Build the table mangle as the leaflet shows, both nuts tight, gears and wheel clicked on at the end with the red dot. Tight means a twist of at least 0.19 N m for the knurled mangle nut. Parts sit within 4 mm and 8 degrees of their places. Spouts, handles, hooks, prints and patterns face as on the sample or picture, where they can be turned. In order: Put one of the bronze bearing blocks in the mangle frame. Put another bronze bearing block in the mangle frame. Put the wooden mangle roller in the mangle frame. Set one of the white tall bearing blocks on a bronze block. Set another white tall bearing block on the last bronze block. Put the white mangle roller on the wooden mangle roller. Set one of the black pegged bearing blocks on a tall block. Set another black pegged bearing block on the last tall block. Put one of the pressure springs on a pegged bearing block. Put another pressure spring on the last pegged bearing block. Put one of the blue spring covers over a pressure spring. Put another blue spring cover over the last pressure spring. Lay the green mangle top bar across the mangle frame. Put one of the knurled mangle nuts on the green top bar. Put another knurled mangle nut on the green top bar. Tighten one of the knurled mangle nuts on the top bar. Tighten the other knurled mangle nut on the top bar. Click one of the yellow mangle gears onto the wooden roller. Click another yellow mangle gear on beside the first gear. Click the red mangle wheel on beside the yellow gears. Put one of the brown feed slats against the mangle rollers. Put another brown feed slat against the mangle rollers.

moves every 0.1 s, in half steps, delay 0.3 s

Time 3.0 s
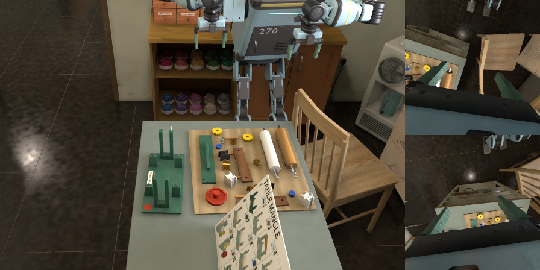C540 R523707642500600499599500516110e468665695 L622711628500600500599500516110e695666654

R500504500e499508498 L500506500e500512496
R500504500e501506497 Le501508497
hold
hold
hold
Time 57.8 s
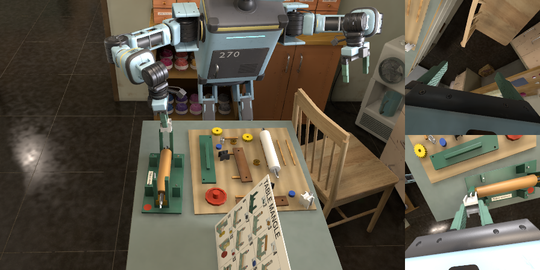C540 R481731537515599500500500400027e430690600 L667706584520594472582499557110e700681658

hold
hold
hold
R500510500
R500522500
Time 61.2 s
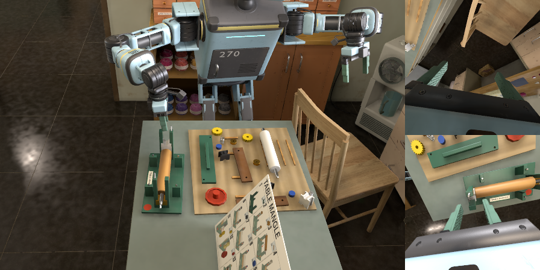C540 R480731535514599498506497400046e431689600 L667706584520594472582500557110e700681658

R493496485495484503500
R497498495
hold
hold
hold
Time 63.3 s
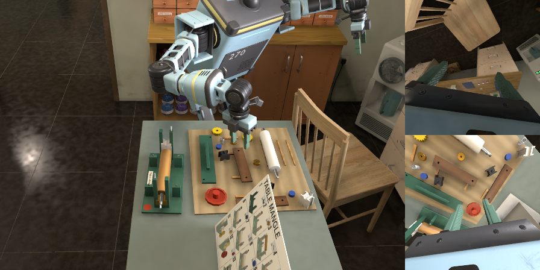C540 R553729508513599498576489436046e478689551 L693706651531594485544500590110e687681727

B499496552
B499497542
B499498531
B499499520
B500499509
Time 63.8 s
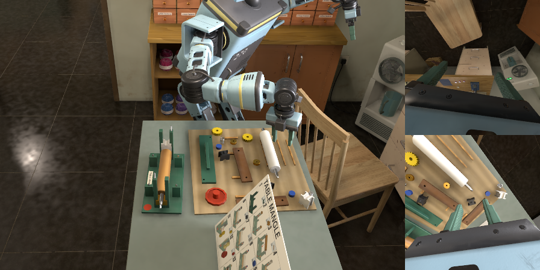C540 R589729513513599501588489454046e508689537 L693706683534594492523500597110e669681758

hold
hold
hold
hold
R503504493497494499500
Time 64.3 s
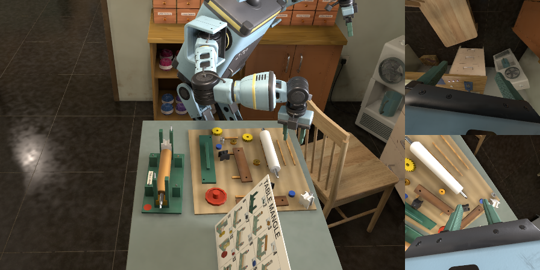C540 R597729515513599501590488459046e517689534 L692706690534594494518500598110e663681766

R507512484493484500500
R512524469488470500500
R518532456484458500500
R523538449481448500500
R525540445478444499500
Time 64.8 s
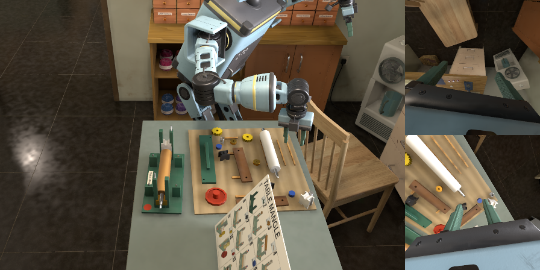C540 R598730512513599499593487467046e517689534 L692706690534594494518499598110e663681766

R524542443477442500500
R523542442475442501500
R523542442476442503500
R524542443475444506500
R523546449477450505500
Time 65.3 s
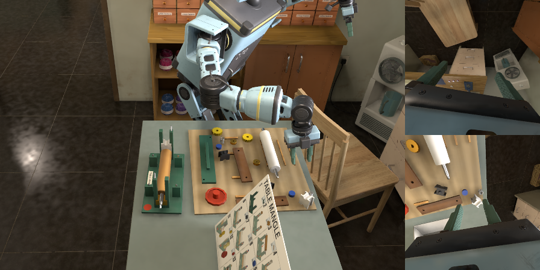C540 R604741498517598487597486518046e523693534 L692706690534594494518499598110e663681766

R518552456480458505500
R513550471488472503500
R508542486494484501500
R504532495
R502522499497498499500
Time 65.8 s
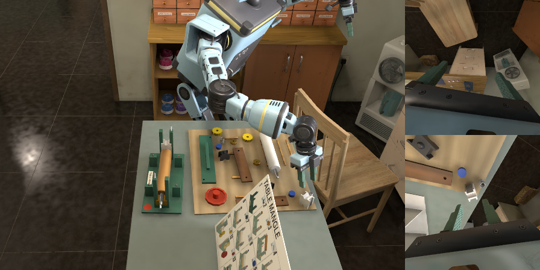C540 R610754484521595476579498561046e531698535 L692706690534594494518499598110e663681766

R500512500
hold
hold
hold
R500510500
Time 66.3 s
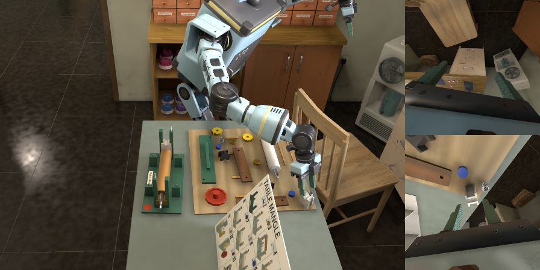C540 R611760483522594475576499565046e532701536 L692706690534594494518500598110e663681766

R500520500
R500528500
R500532500
R500528500
R500520500
R500510500
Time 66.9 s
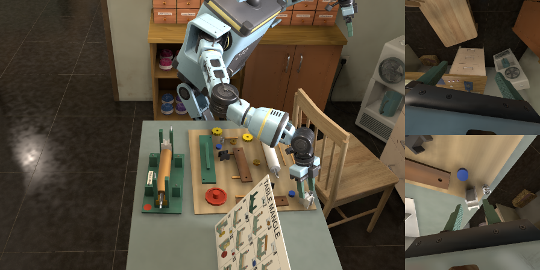C540 R611765483522594475576499564046e533702536 L692706690534594494518499598110e663681766

hold
hold
R499500498500500500460
R500500500500500500460
R500500500500500500460
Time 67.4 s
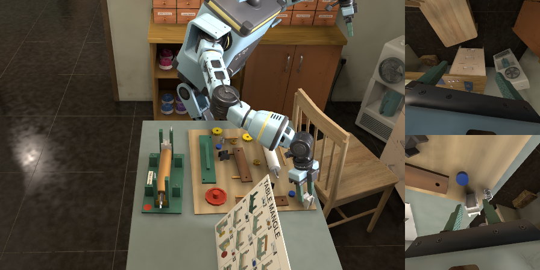C540 R611769483522594475576499564046e534705536 L692706690534594494518499598110e663681766

R500500500500500500470
hold
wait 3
R500490500
R500478500
R500456500
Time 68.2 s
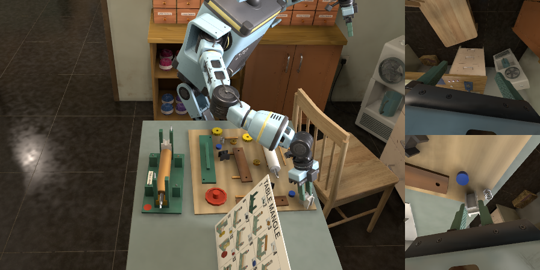C540 R611769483522594475576499564027e534705536 L692706690534594494518499598110e663681766

R498440501503502501500
R492434498504512500500e494464494
R484438496505524501500
R471450494508538502500
R463464492511546503500
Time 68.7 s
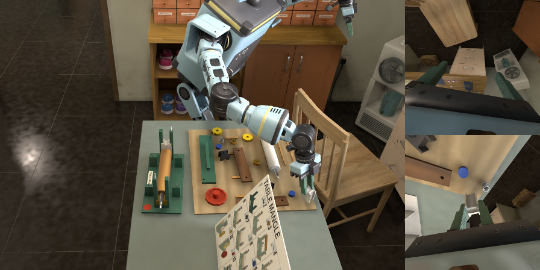C540 R610758483522595476577498563027e532701536 L692706690534594494518499598110e663681766

R463474492511546503500
R468478494508540502500
R479484496505530501500
R487490498503518501500
R495496499
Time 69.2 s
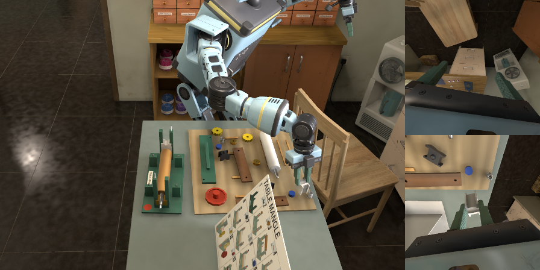C540 R602748481511597478595496531027e531694535 L692706690534594494518499598110e663681766

R497498499500502500500
hold
hold
B500499499
B496496493
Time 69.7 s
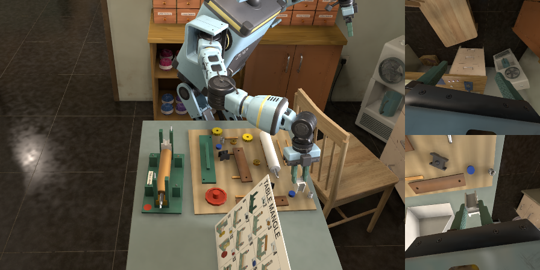C540 R600746481509597479598496519027e530693535 L692706690534594494518499598110e663681766

B488489481
B479481468
B472475458
B468471451
B466470449
B468472452
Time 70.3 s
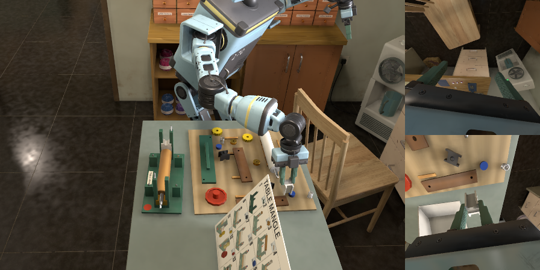C540 R584746478507597478599496514027e517693535 L687707682533594492523500597110e661681759

B473476459
B480482469
B489490482
hold
hold
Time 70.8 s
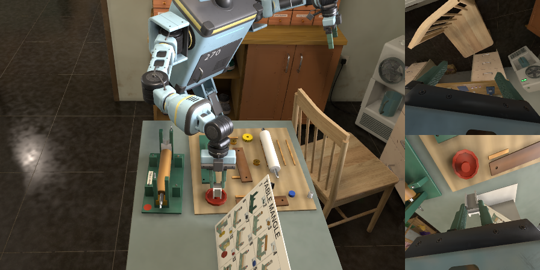C540 R524746473504597477600495497027e469693541 L662706655532594487540499592110e651681736

hold
hold
hold
hold
hold
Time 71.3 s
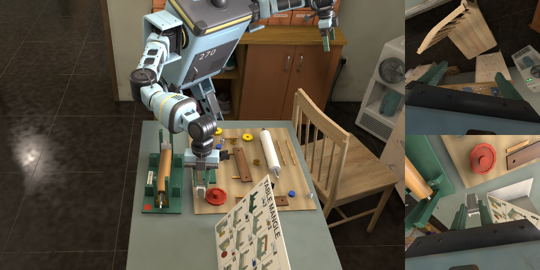C540 R515746473503597477600496494027e461693543 L658706651531594486543499590110e649681732

R497494499500508500500
R488484500501518502500
R479470501501532502500
R475458501501544502500
R469450503502554503500
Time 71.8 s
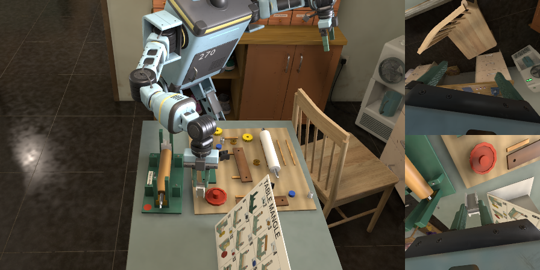C540 R514745473502597477600496491027e461693543 L658706651531594486543499590110e649681732

R467446504503560505500
R467446504503562505500
R465446505502562503500
R463448504500562504500
R460454503499562505500
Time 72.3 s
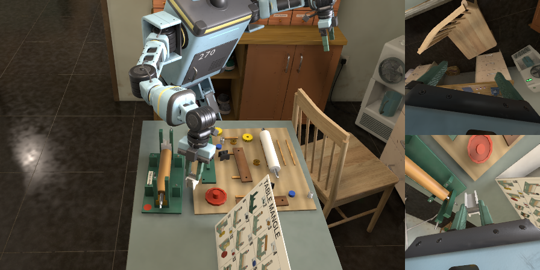C540 R507734473491598481587499451027e462688543 L658706651531594486543499590110e649681732

R455464504498562508500
R449476505498560508500
R449488505495554508500
R448500503494548509500
R454512502495540508500
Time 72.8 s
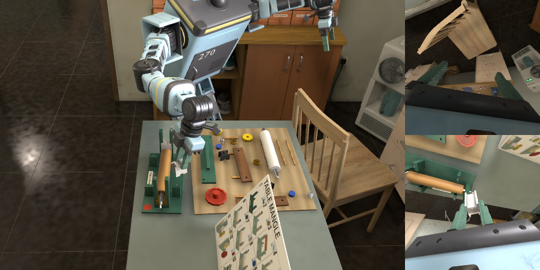C540 R496721474478597491545502411027e467682543 L658706651531594486543499590110e649681732

R464522503497532507500
R478530502498520504500
R489532502499510503500
R496526500
R500520500
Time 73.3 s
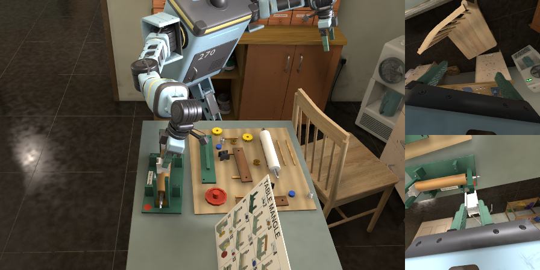C540 R484723475470595499504500400027e464683543 L658706651531594486543499590110e649681732

R500514500
R500510500
hold
hold
hold
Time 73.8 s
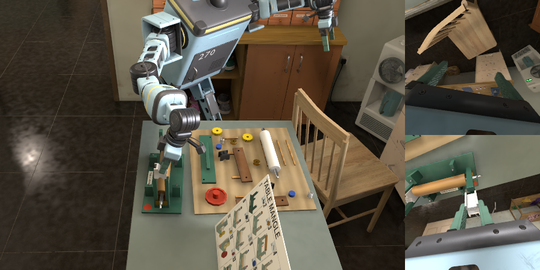C540 R482729476468595500500500400027e463686543 L658706651531594486543499590110e649681732

R500502500
R500504500
R501508497
R501508497
R500508500
R500508500
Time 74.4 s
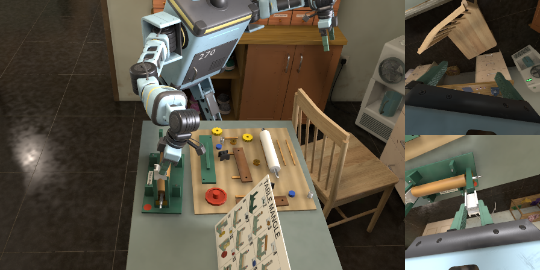C540 R482730476468595500500500400027e463687543 L658706651531594486543499590110e649681732

R500508500
R500506500
R500504500
hold
hold
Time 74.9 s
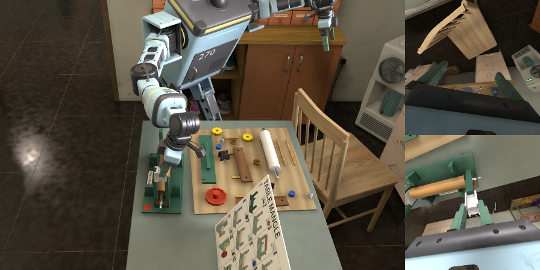C540 R482733475468595500500500400027e463688543 L658706651531594486543499590110e649681732

hold
R500510500
R500522500
R500542500
R500556500
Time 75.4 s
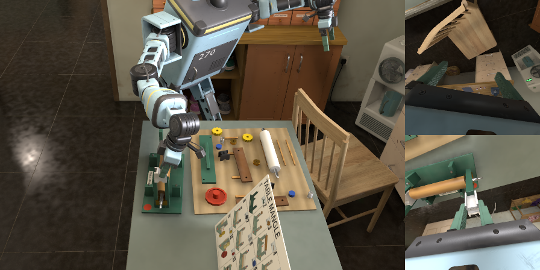C540 R482733475468595500500500400027e463688543 L658706651531594486543499590110e649681732

R500566500
R500566500
R500556500
R500546500
R500532500
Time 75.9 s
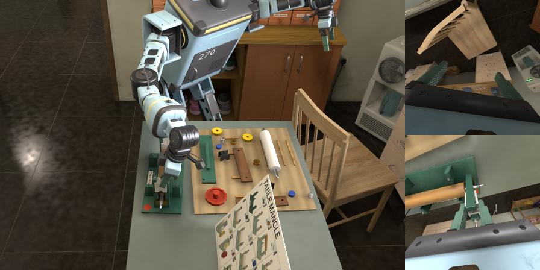C540 R482747475468595500500500400027e463693543 L658706651531594486543499590110e649681732

R500520500
R500510500
R500506500
hold
hold
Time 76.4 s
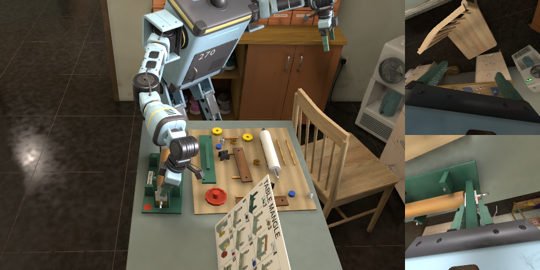C540 R482757475468595500500500400027e463698543 L658706651531594486543500590110e649681732

hold
R500502500500500500510
hold
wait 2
R500492500
R500480500
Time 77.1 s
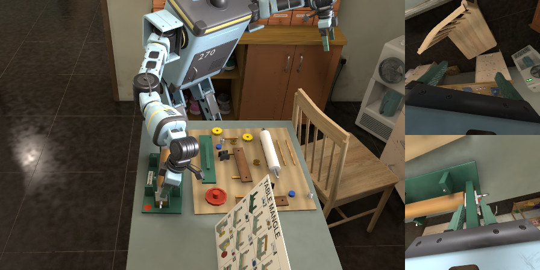C540 R482757475468595500500500400037e463698543 L658706651531594486543499590110e649681732

R500458500
R500432500
R501414502500502500500
R504408502
R515424510499506498525
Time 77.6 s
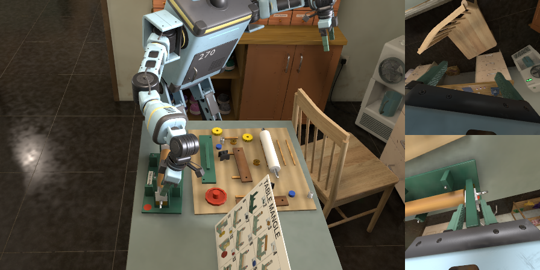C540 R482753475468595500500500400037e463696543 L658706651531594486543499590110e649681732

R535454523496514498500
R559486539494522494500
R581508556491532494500e496502500
R594520567490538492500
R603524571490542492500
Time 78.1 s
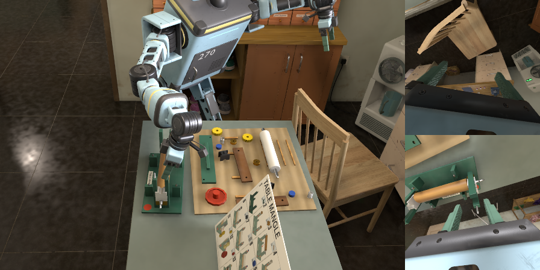C540 R486733478470595500494498400058e462688543 L658706651531594486543499590110e649681732

R606526571492542491500
R607524573491542489500
R606524574491544489500
R607524573492544491500
R607524573492544491500
